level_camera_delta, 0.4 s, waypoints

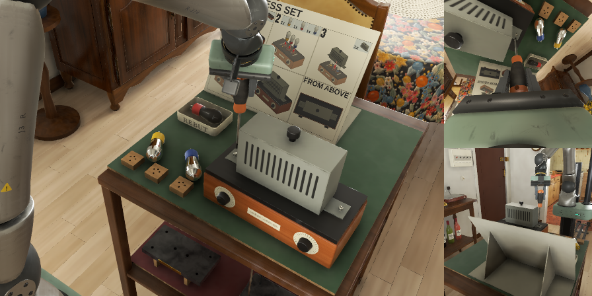R 55 514 751, 5 91 41, -99 0 13, 33. Camera 794, 2 67 75, 100 -3 0

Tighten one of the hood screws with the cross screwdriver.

R500503499500500500469
